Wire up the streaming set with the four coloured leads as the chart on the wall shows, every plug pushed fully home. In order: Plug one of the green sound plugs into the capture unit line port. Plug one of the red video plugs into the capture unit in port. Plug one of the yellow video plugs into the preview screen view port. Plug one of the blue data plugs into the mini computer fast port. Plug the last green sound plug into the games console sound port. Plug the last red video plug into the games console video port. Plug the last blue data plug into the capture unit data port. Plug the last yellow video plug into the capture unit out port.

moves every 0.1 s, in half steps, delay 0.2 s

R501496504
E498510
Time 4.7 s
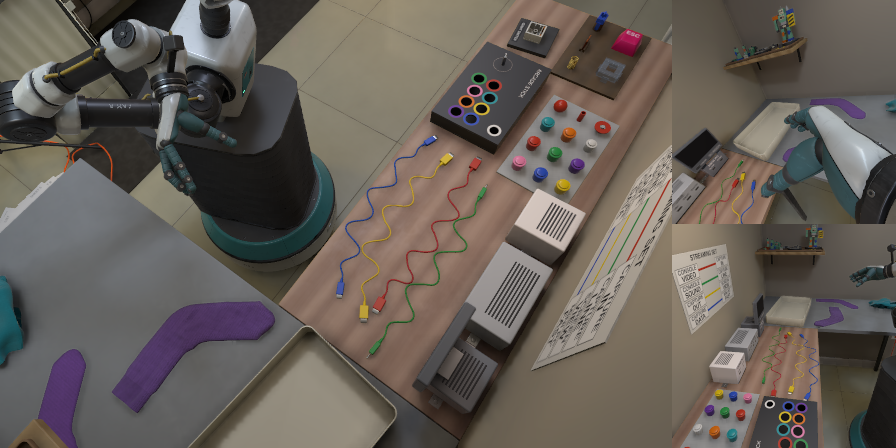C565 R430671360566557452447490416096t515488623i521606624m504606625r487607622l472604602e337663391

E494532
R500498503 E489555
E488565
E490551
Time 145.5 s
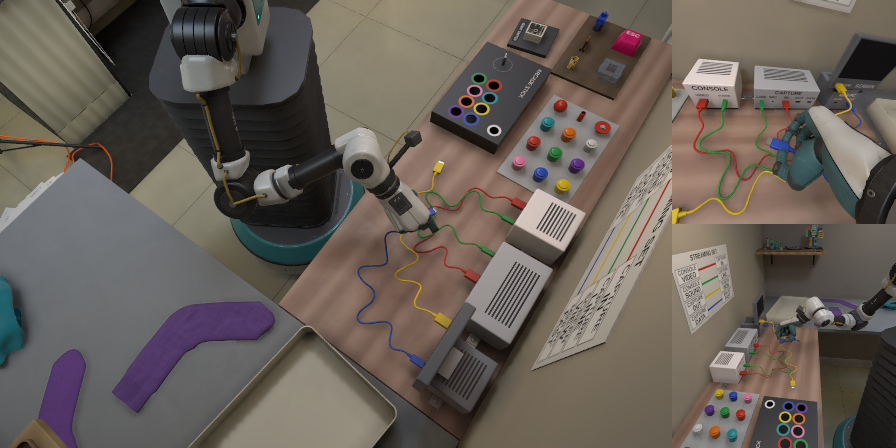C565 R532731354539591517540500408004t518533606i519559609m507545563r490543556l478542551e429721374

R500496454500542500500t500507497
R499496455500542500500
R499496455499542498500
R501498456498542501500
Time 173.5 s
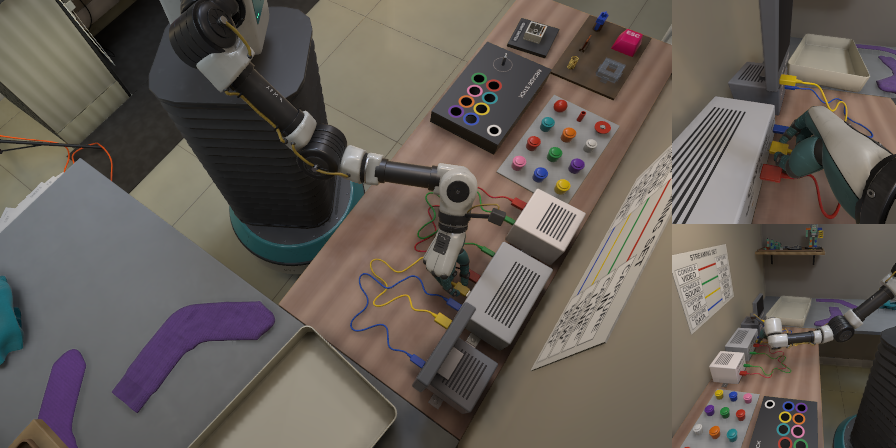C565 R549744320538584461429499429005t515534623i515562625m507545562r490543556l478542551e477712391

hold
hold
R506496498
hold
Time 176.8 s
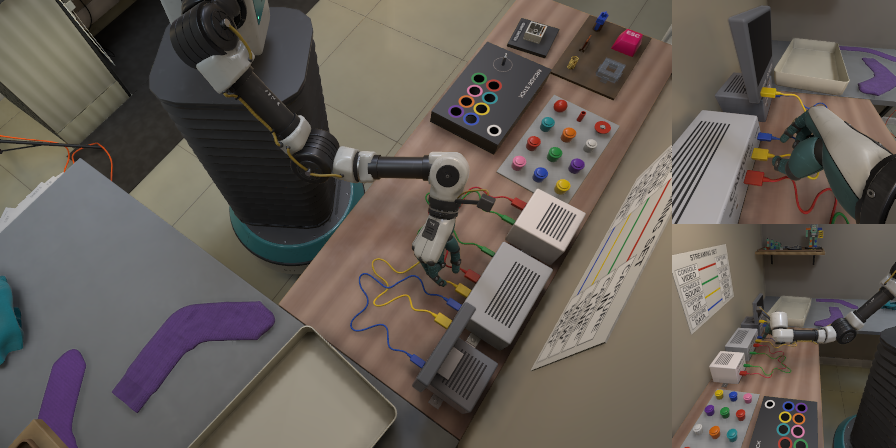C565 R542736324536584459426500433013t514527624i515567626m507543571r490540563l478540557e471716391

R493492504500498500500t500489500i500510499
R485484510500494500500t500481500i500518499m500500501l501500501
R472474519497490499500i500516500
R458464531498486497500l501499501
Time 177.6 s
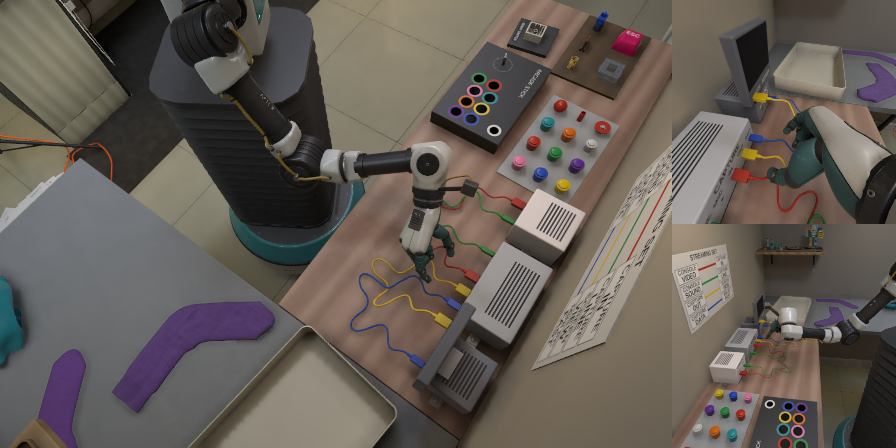C565 R534729330543582462434500425041t515508624i515585626m506543574r490540566l479539560e459723391

R478478517499492498500
hold
hold
hold
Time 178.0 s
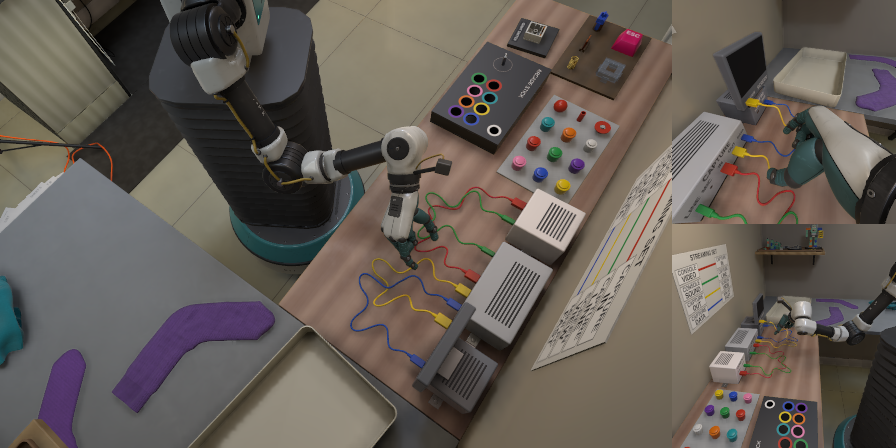C565 R528724335547581465440500420041t515508624i515585626m506543574r490540566l479539560e453725390

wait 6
R497496502
hold
hold
hold
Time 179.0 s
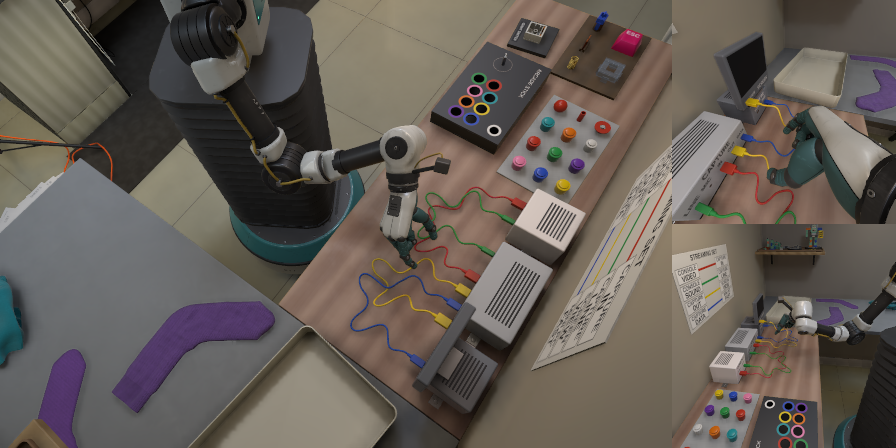C565 R527724335547581465440500420041t515508624i515585626m506543574r490540566l479539560e453725390

hold
hold
hold
hold
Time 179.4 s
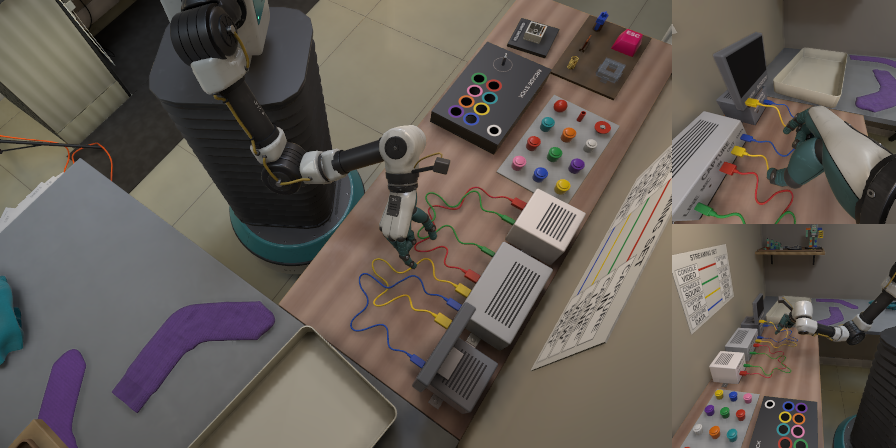C565 R527724335547581465440500420041t515508624i515585626m506543574r490540566l479539560e453725390

hold
hold
hold
hold
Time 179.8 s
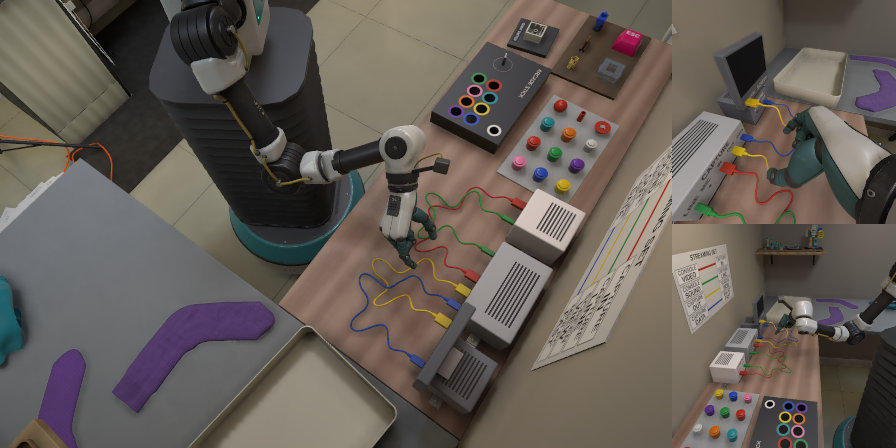C565 R527724335547581465440500420041t515508624i515585626m506543574r490540566l479539560e453725390

done
